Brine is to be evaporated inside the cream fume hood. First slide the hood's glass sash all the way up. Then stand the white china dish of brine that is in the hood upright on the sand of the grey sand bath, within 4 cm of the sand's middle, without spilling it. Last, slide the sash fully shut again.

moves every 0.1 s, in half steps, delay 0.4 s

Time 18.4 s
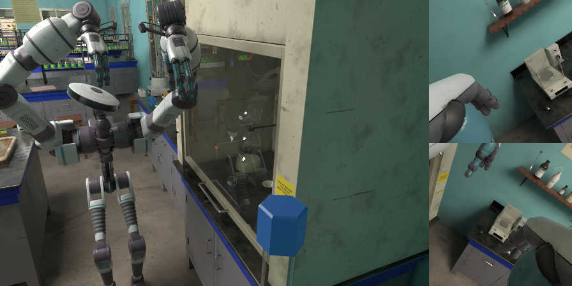C521 R392554549499600500538500408119t521486652i530630654m506630655e290563545 L469553495500600500461501592119t521514652i530370654m506370654e463579599

hold
L501504486496502499500t500497501i500503501m500504500
L505510466491502496500t500493501i500507501m500507500
L508522440485504495500t500490501i500510501m500510500
L510532418479506494500t500490500i500510500m500510500
L514538405475508491500t500490500i500509500m500511500
L516542399473508491500t500490500i500510500m500511500e518546479
L518544400471508492500t500489500i500510500m500511500e522550482
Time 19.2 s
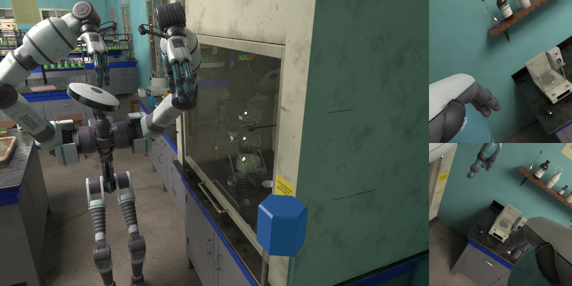C521 R392554549499600500538500408119t521486652i530630654m506630655e290563545 L470555488502600494463507593108t522506653i530379655m506377654e464581597

L517546403471508492500t500489500i500510500m500510500e522554480
L518544416473508493500t500489500i500510500m500510500e522552480
L513536431479506494500t500490500i500510500m500511500e516542489
L510524457485504495500t500490500i500511500m500511500
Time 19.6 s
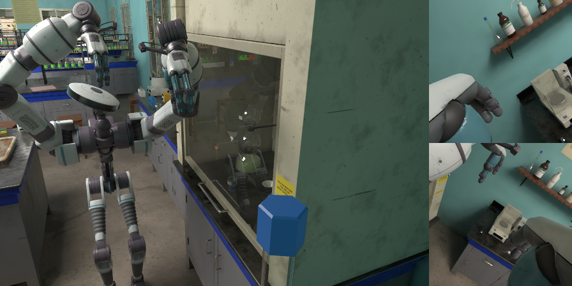C521 R392554549499600500538500408119t521486652i530630654m506630655e290563545 L473562468507597477469525592081t522493653i530392655m506391654e466589592

L504510480t500491500i500511500m500511500
Lt500491500i500506500m500505500
Lt500498500i500504500m500504500
Lt500497500
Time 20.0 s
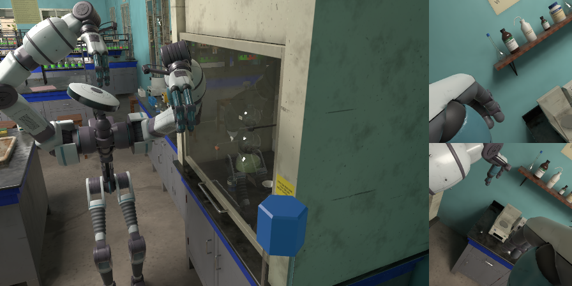C521 R392554549499600500538501408119t521486652i530630654m506630655e290563545 L476570453510592463474538589055t522480653i530405655m506405655e469597588

L501504496498500500500i500504499
L505516474492502498500t499500500i500501500
L512530451486504497500t500499500i500501500m500501500
L518548428481506494500t500499500i500499500
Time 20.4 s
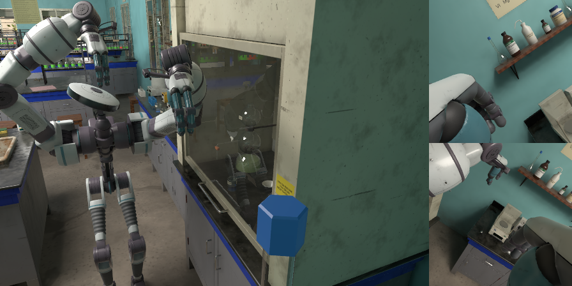C521 R392554549499600500538500408119t521486652i530630654m506630655e290563545 L476569453511592462475540588041t522474653i530412655m506412655e469598588

L523560415475506491500
L528572410471506490500
L529576412469506492500m500499500e514570478
L533580417469506492500e510572478
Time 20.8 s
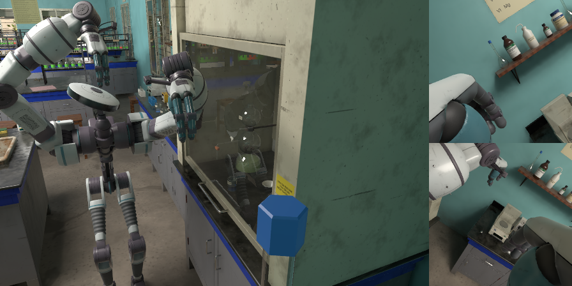C521 R392554549499600500538500408119t521486652i530630654m506630655e290563545 L478574444512588454478548585038t521472653i530414655m506413654e470603586

L533584423467506490500e510574478
L534592429469504490500
L537598438469502490500
L539606448469500490500
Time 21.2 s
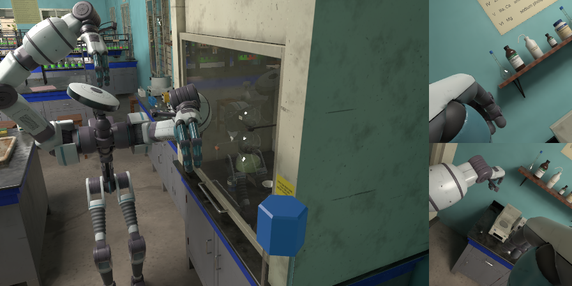C521 R392554549499600500538500408119t521486652i530630654m506630655e290563545 L484589425514577438485564575038t522472653i530413654m506413655e471617580

L538612463472498488500
L532606480475494491500e505628493
L525598495477492491500e497646493
L523594509479490492500e491654496
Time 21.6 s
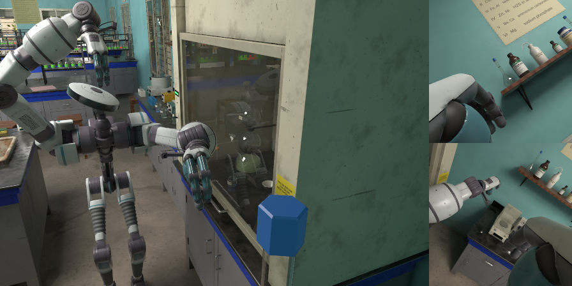C521 R392554549499600500538500408119t521486652i530630654m506630655e290563545 L491607412518561423491579561039t522472653i530413654m506412655e472633577

L522592521483486491500
L522594535485482491500
L519596549485478493500e458672518
L518596565485474493500e444676526
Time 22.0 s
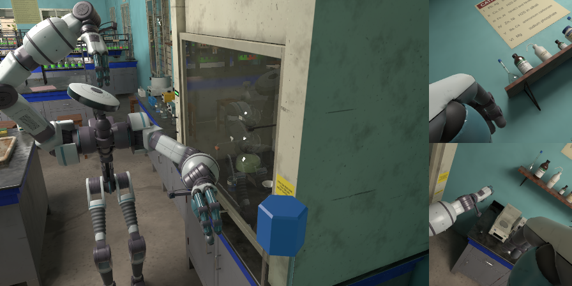C521 R392554549499600500538500408119t521486652i530630654m506630655e290563545 L497629410526547415494588547039t522472653i530413654m506412655e473660576

L514592576487470493500
L510584585489468494500
L504576593493466495500e419638537
L504572596495464495500e445612550
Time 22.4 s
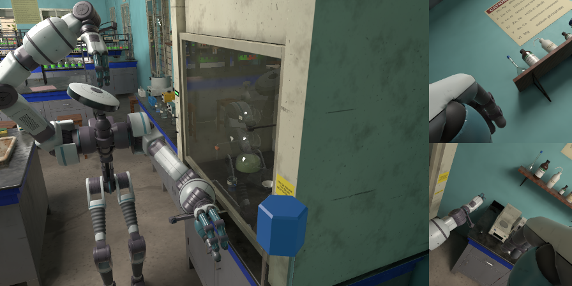C521 R392554549499600500538501408119t521486652i530630654m506630655e290563545 L501648421540537416492592538039t522472653i530413654m506412655e467693580

L501566600495464495500e468592561
L499562602495464495500e487576567
L494556603496464497500e482570562
L490552602496462497500e467568553
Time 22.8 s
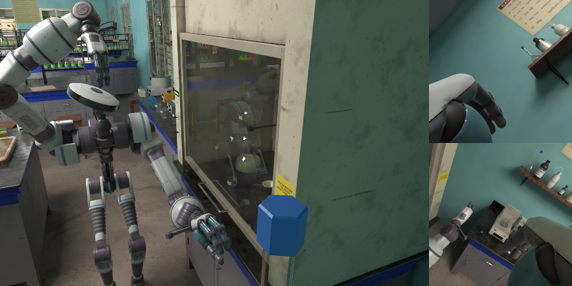C521 R392554549499600500538501408119t521486652i530630654m506630655e291563545 L503663440559532426488594531039t522472653i530413654m506412655e454720589

L488550604496462497500e460564549
L488548606498460498500e483548554
L490544606498460500500e490540551
L490544606500460500500e477540544
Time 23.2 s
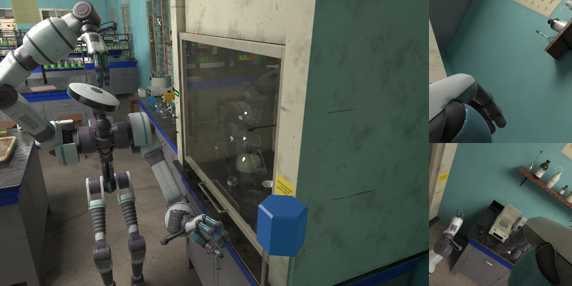C521 R392554549499600500538501408119t521486652i530630654m506630655e290563545 L502673459573530439483595526039t521472653i530413654m506412655e450735602

L486544605500460500500e458544539
L483540607500460500500e470534539
L483538607500458500500e490524539
L485536607500458500500e491522535
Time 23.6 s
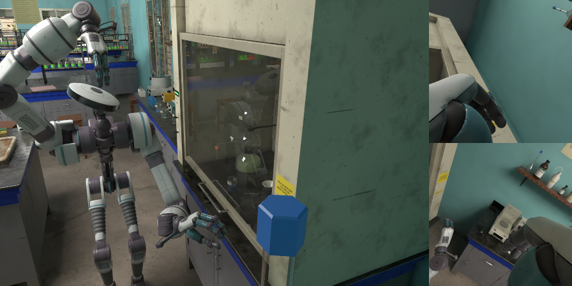C521 R392554549499600500538501408119t521486652i530630654m506630655e290563545 L500682481586528459478596520039t522472653i530413654m506412655e446745613

L485536607500458502500e474526530
L483538607500456502500e462528527
L483534607500456502500e477520526
L481534606500456502500e499512526
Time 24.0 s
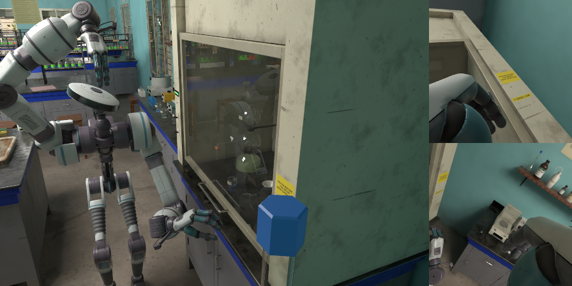C521 R392554549499600500538501408119t521486652i530630654m506630655e290563545 L497690503594528482474596513039t522472653i530413654m506412655e443751621

L483534607500456502500e499510524
L485534607499454504500e484514521
L483534607501454504500e471516521
L482532602501454504500e464518519
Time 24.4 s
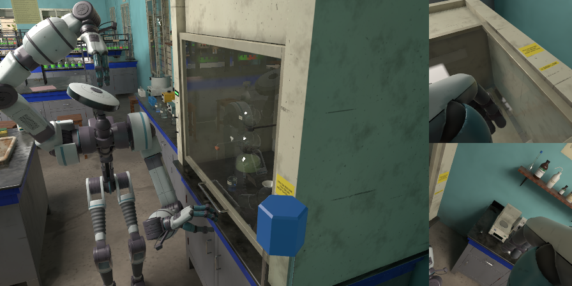C521 R391554549499600500538501408119t521486652i530630654m506630655e290563545 L493698529595529512470595503039t522472653i530413654m506412655e439756628

L483532597499456504500e452522515
L487530587499460504500
L491524569499468504500
L493516547500476502500
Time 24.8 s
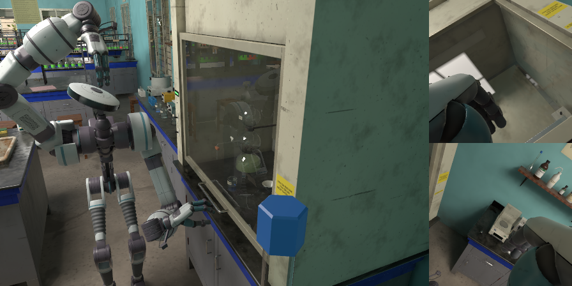C521 R392554549499600500538500408119t521486652i530630654m506630655e290563545 L489705551587532538468595494039t522472653i530413654m506412655e435759634

L495508526500486502500
hold
hold
hold
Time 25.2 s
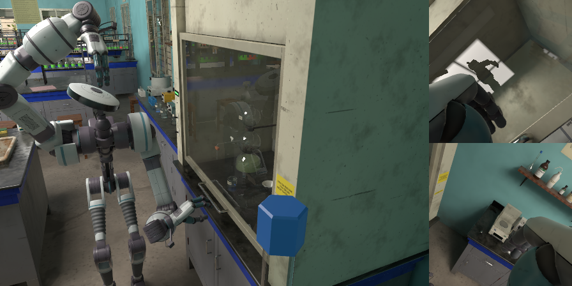C521 R392554549499600500538500408119t521486652i530630654m506630655e290563545 L487710564578534553468594487039t522472653i530413654m506412655e428762637

L518504514502498500500
L537506528502496500500t500498500i500501500m500502500
L550510538m500501500
L552510539500496500500t500490498i500506499m500503499
